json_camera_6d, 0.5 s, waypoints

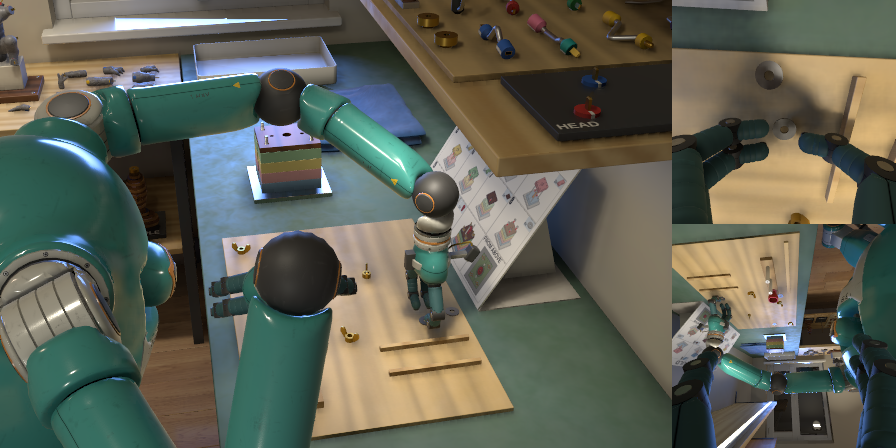R -59 78 923, -11 16 98, -99 9 -13, 126, tips 0 -75 146, 12 74 147, -12 74 147. L 152 155 1397, -1 86 52, 19 51 -84, 25, tips 0 21 130, 12 -21 130, -12 -21 130. Base. Camera 877, 0 -86 -52
{"right": {"position": [-0.059, 0.078, 0.923], "rotation": [0.107, 0.984, -0.145, -0.988, 0.089, -0.128], "gripper": 0.126, "thumb": [0.000, -0.075, 0.146], "index": [0.012, 0.074, 0.147], "middle": [-0.012, 0.074, 0.147]}, "left": {"position": [0.152, 0.155, 1.397], "rotation": [0.982, -0.090, 0.164, 0.187, 0.508, -0.841], "gripper": 0.025, "thumb": [0.000, 0.021, 0.130], "index": [0.012, -0.021, 0.130], "middle": [-0.012, -0.021, 0.130]}, "base": [0.000, 0.000, 0.000]}

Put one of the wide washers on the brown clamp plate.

{"right": {"position": [-0.059, 0.078, 0.923], "rotation": [0.107, 0.984, -0.145, -0.988, 0.089, -0.128], "gripper": 0.126, "thumb": [0.000, -0.075, 0.146], "index": [0.012, 0.074, 0.147], "middle": [-0.012, 0.074, 0.147]}, "left": {"position": [0.153, 0.168, 1.405], "rotation": [0.982, -0.097, 0.159, 0.186, 0.503, -0.844], "gripper": 0.025, "thumb": [0.000, 0.021, 0.129], "index": [0.012, -0.021, 0.130], "middle": [-0.012, -0.021, 0.130]}, "base": [0.000, 0.000, 0.000]}
